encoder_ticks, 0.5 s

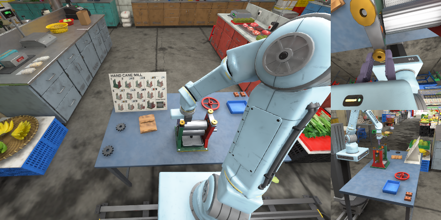R joints 21 17 41 133 -31 41 -159, 391 83 250, 0 0 -100, 7 -100 0, 27. Torso joints 595. Base. Head 0 49. Camera 18 185 779, 65 0 -76, 0 -100 0
2290,2241,2516,3565,1700,2513,236,27,595,0,0,2048,2047,2609

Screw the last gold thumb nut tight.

2227,2219,2444,3578,1752,2499,524,18,595,0,0,2048,2046,2609
